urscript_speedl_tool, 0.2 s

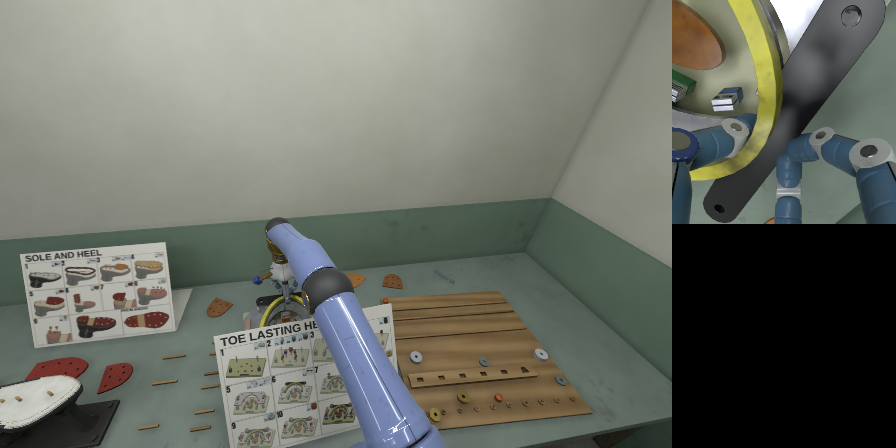R -160 693 614, 2 100 -6, -19 6 98, 14, tips 0 -26 147, 4 8 140, -6 8 140. Base. Camera 807, 0 56 83, 100 0 0

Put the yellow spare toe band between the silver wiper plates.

speedl(in_tool([0.028, 0.008, 0.035, 0.00, 0.00, 0.00]), a=5)
rq_move(223)
set_thumb([0.000, 0.000, 0.000])
set_index([0.000, 0.000, 0.000])
set_middle([0.000, 0.000, 0.000])
set_base([0.000, 0.000, 0.00])
